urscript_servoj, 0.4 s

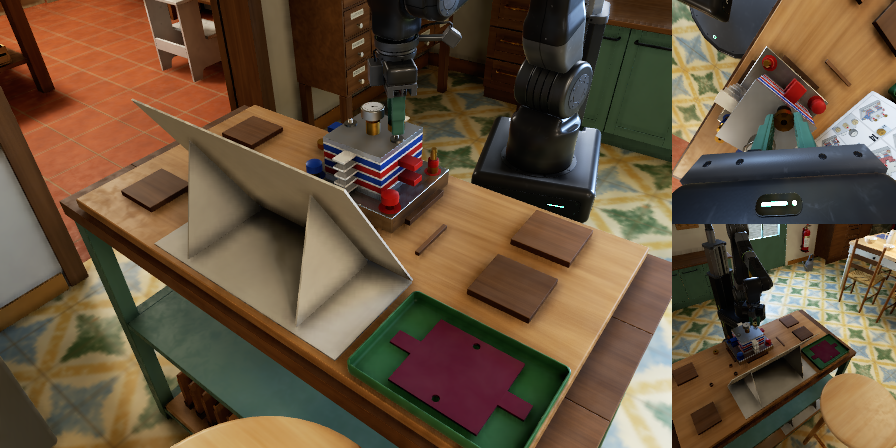R joints 24 17 89 0 74 -143, 409 -230 182, 0 0 -100, 88 47 0, 27. Torso joints 328. Base. Camera 1228 34 645, -71 -34 -62, -39 92 -6
servoj([0.4258, 0.3030, 1.5476, 0.0014, 1.2951, -2.4881])
rq_move(193)
set_torso([0.328])
set_base([0.000, 0.000, 0.0000])

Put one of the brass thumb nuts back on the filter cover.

servoj([0.4247, 0.3077, 1.5676, -0.0006, 1.2652, -2.4689])
rq_move(255)
